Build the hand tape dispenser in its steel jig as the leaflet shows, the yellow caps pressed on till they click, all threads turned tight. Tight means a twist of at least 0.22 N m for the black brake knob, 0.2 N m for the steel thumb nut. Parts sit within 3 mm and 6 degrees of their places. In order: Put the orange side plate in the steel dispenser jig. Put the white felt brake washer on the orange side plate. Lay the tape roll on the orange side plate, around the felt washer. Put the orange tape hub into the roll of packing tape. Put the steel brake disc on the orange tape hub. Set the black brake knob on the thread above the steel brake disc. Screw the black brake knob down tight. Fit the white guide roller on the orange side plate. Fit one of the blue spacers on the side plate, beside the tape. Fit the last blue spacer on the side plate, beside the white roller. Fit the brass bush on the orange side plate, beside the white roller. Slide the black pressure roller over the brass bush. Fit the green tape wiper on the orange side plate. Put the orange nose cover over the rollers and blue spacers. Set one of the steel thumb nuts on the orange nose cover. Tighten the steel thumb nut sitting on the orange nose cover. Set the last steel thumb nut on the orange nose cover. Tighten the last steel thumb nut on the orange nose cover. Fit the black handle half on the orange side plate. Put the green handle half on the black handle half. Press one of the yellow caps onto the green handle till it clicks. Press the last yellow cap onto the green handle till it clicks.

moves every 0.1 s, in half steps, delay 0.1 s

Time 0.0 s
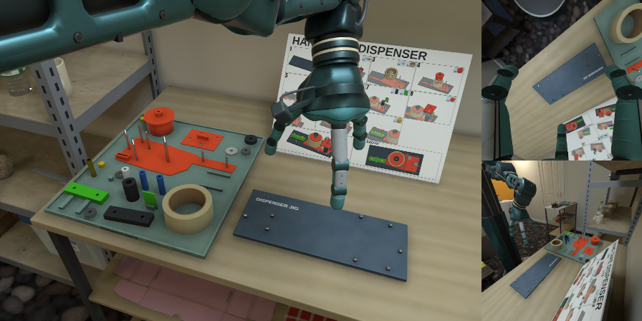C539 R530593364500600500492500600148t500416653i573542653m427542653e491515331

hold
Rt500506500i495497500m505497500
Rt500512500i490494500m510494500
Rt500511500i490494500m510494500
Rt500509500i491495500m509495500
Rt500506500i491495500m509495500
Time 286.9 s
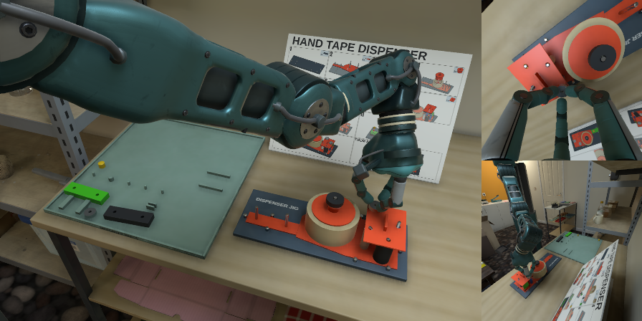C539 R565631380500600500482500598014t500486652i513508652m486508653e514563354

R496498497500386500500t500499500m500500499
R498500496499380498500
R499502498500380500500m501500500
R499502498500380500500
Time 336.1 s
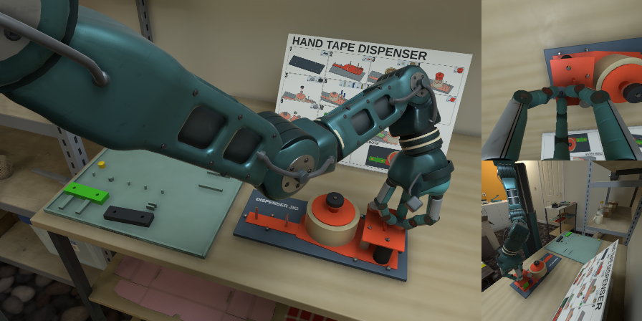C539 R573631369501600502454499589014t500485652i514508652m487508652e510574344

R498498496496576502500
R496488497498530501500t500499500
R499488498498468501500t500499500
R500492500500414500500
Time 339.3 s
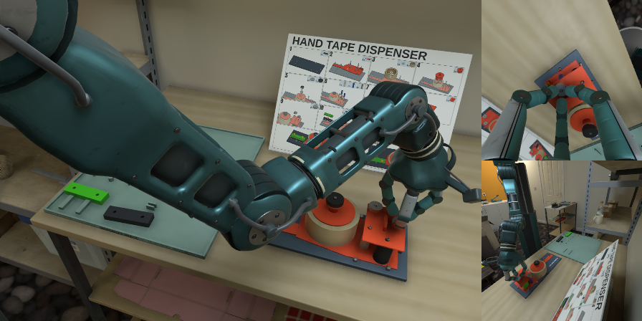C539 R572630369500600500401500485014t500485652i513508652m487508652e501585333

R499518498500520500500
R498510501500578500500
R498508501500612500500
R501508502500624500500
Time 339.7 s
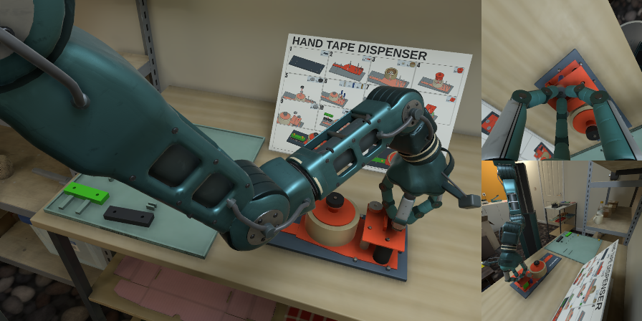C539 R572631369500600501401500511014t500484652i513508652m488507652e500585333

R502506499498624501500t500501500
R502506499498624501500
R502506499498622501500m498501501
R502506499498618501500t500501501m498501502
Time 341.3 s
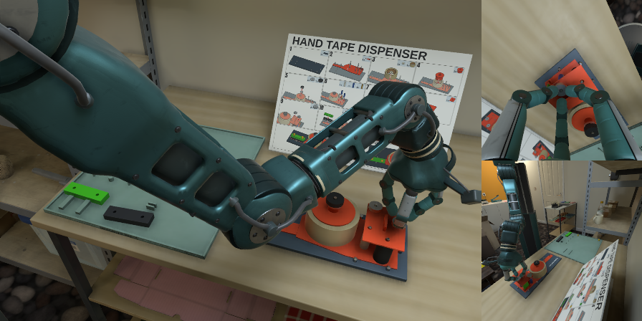C539 R572630369500600499401500489014t500484652i514508652m487508652e501585334

hold
hold
hold
hold
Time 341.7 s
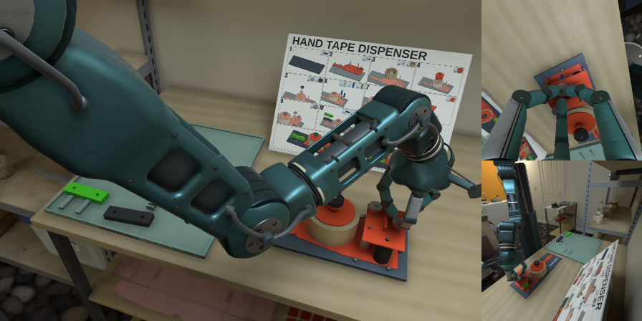C539 R573630369501600500403501475014t500484652i514508652m487508652e500586331

R499500498
R499500498
R499500498
hold
hold
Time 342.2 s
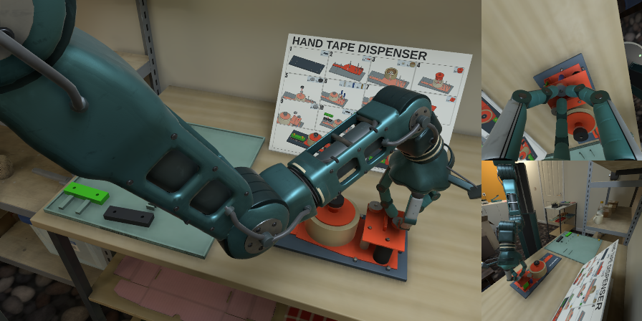C539 R572630369500600500403500476014t500484652i514508652m487508652e500587331

R500510500
R501518502501508502500
R500516500499550503500
R500506500498594501500
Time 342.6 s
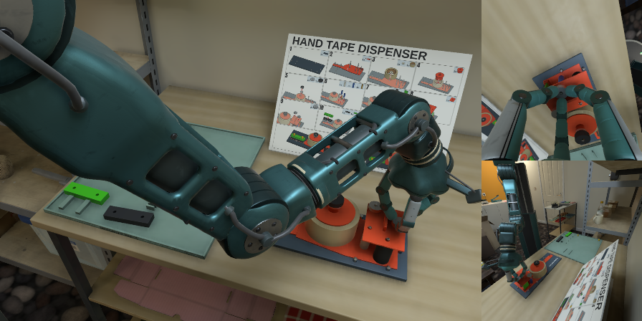C539 R572632369500600500402500482014t500485652i514508652m487508652e500587331

R501506502498616501500t500500501
R501508502500622500500
R501506502498622501500
R500506500498622501500
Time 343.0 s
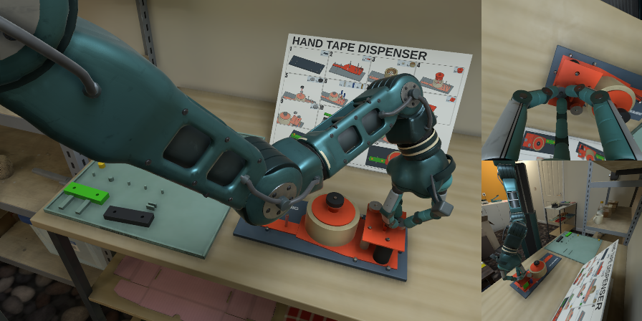C539 R572632369500600501420499560014t500485652i514508653m487508652e505581339

R500508500498618501500m500500501
R499506498496610502500
R499498498496576502500i499500500
R498490496
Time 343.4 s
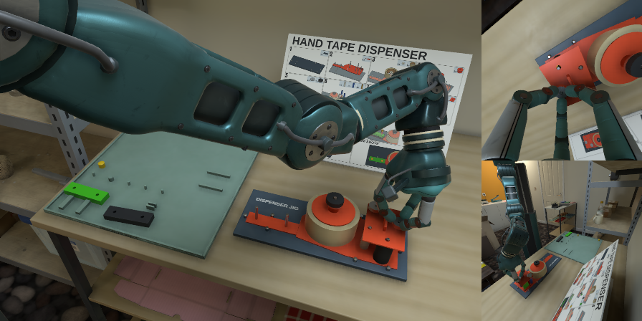C539 R573631369500600500488500599014t500485653i514508652m487508653e516565348

R499488498501474502500
R498492501501420502500
R496498500500388500500
R497500499500380500500m500500499
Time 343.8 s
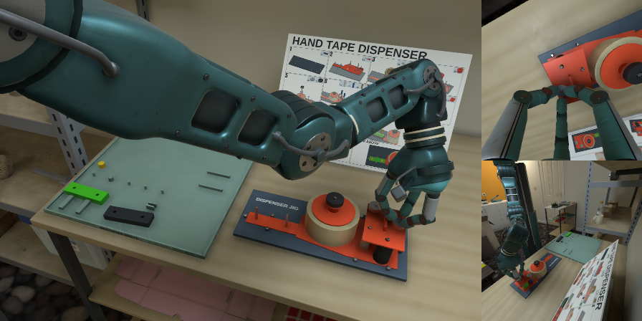C539 R573630369499600500459499591014t500485653i513508652m487508653e514569347

R499500498500378500500
R502500499502378499500
R501500497502378499500
R501500497502382499500
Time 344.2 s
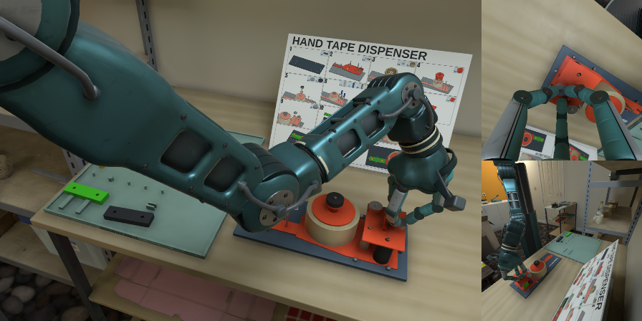C539 R572630369499600500403499524014t500485653i513508652m487508652e503582338

R501508497501416497500
R500516500502464499500
R498518501501526502500
R498510501501582502500
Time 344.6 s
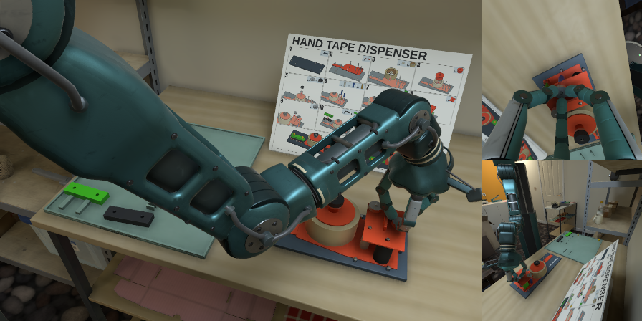C539 R573631369500600500402500478014t500485653i513507652m487508652e500586331

R498508501500614500500
R501508502498622501500m500500501
R500508500498624501500t500500499
R500508500498624501500
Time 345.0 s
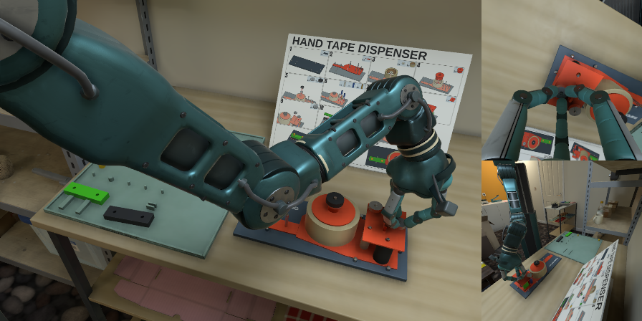C539 R572632369500600501416499554013t500484653i513508652m487507652e504582338

R500508500496620502500
R500506500496612502500t500501500m499501501
R498502496496590502500i501500500
R498492496496548502500
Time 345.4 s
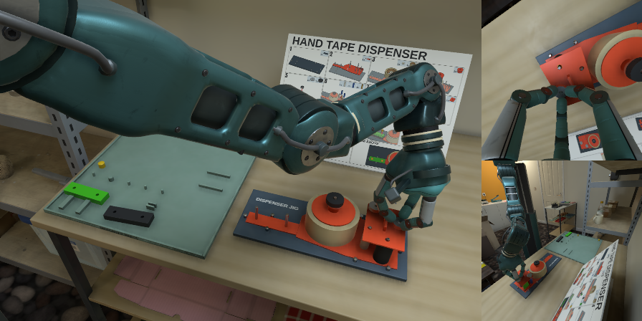C539 R573632369501600501483499599013t500484652i513508652m488507652e515567347

R498488496499494503500m498501502
R499490498501434502500m499501501
R497496499500396500500m500500499
R497498499499382498500
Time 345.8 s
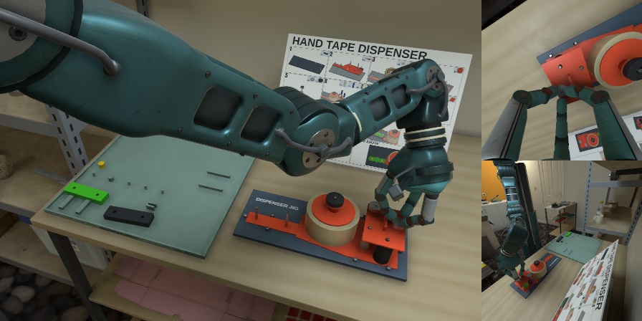C539 R573630369499600501464499593015t500485652i514508652m486508654e515567347

R499500498500378500500
R499502498500378500500
R501502497502380499500
R501500497502380499500
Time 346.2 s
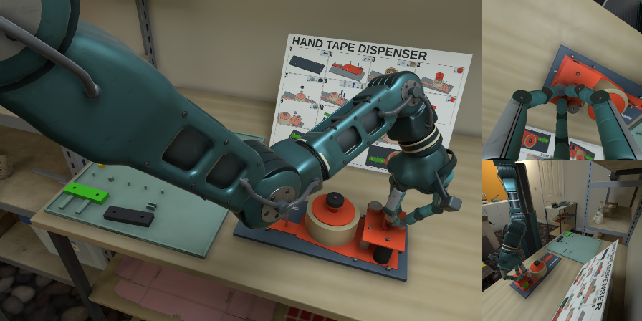C539 R572630369499600500405499531014t500485652i514508652m487508652e504581338

R501504497501402497500
R500514500501448497500
R500518500500506500500
R498512501501566502500
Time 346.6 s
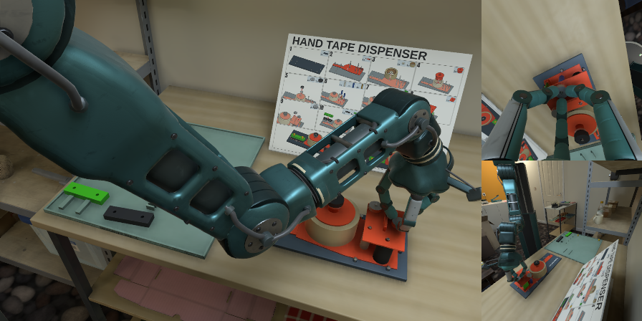C539 R573632369500600500403500477014t500485652i514508652m487508652e500586331

R498508501501606502500m500500501
R500508500499622503500t500499501
R500506500498624501500i499500501m500500501
R500506500498624501500
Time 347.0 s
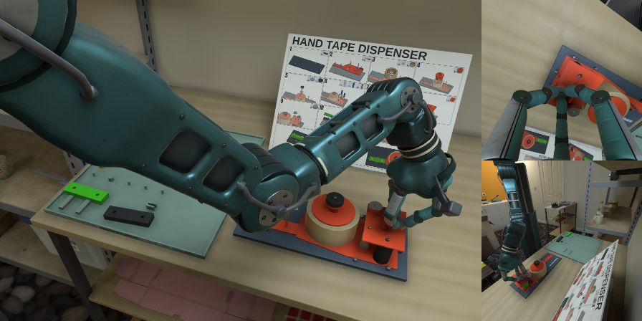C539 R573632369499600501413499549014t500485652i514508652m487508652e503582338

R500506500498622501500
R499508498496616502500
R499504498496600502500
R499496498496560502500
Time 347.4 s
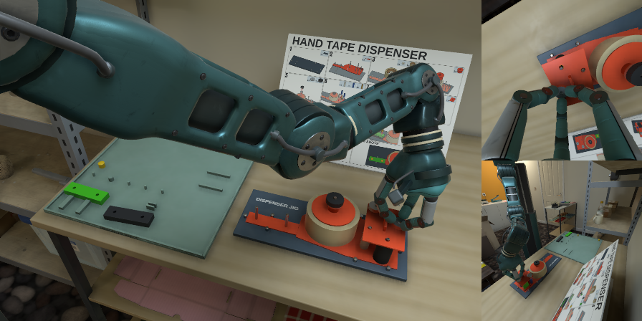C539 R573632369500600501478499598014t500485653i513508653m487508653e514568347

R499488498498512501500
R499488498500454500500
R497494499500408500500
R496498497500386500500
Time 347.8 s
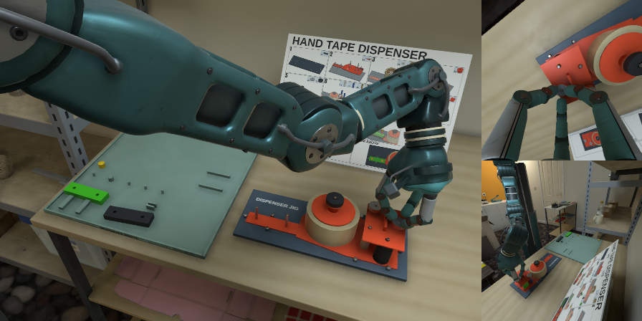C539 R573630369500600501471499596014t500484653i513508653m487508653e516566347

R499500498500382500500t500501499i500500499
R499502498500380500500
R499502498500380500500
R501500497499378498500
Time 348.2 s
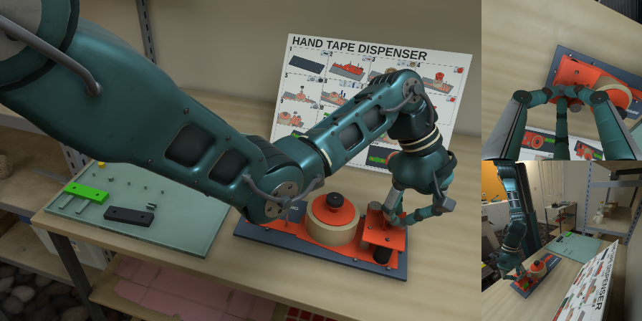C539 R572630369499600500408499539013t500485652i513507652m487508653e505580339

R501498497501388497500
R501500497502430499500
R500500500502472499500
hold
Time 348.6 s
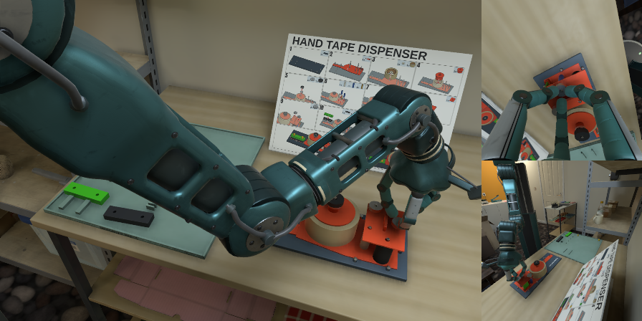C539 R573630369500600500403500476013t500485652i513508652m487508653e500586332

hold
R500512500
R499520498501510502500
R499516498499550503500
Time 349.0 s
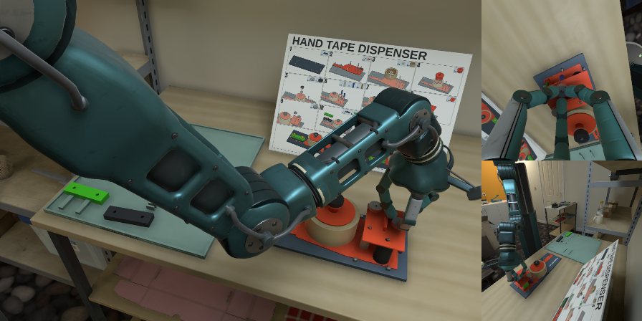C539 R573632369500600500403500477013t500485652i513507652m487508653e500586331

R500510500499594503500
R498508501498618501500i501501501
R499508503497624499500t500499501
R501508502498624501500i501501502
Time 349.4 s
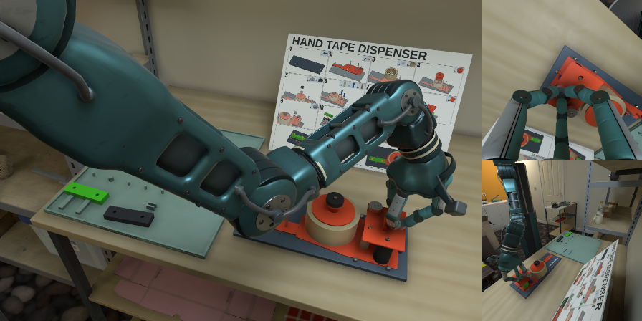C539 R572632369499600501409499541013t500485652i512507651m486508653e503583337

R500508500498620501500
R500508500496612502500m500500499
R500508500496602502500i502501502
R502504499498578501500
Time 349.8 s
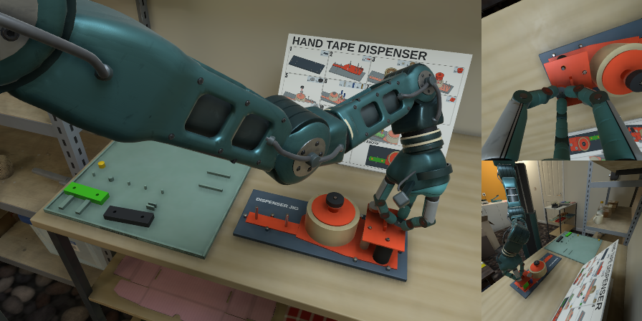C539 R573632369500600501478499598013t500485653i512507652m486508652e516566348

R501494497498542501500
R499490498498494501500
R498492501500440500500m500500501
R498496501500402500500i500500499
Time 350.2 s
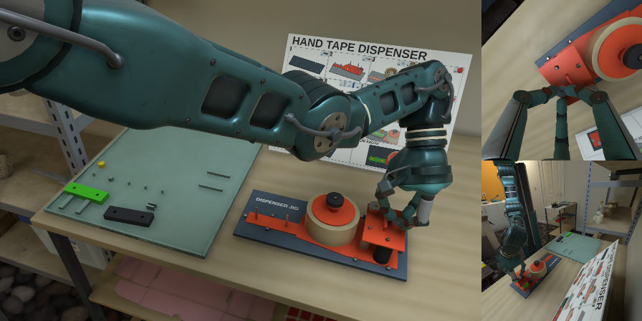C539 R573631369499600500485500599015t500484653i514508654m487508652e518563349

R497498499500386500500i499500499
R499500498500382500500
R499500498500380500500
R501500497502378499500
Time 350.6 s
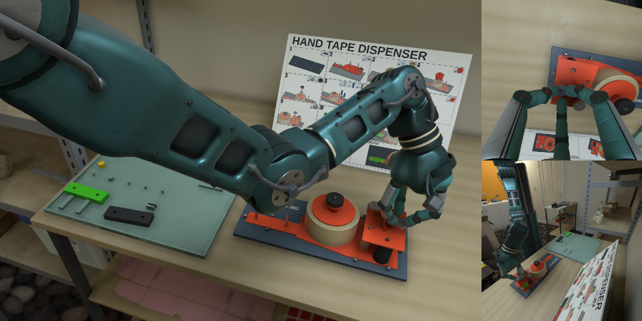C539 R572630369499600500417499555015t500484653i514508653m487508653e507578341

R501500497502378499500
R499504498502394499500
R499512498502440499500
R499518498500494500500
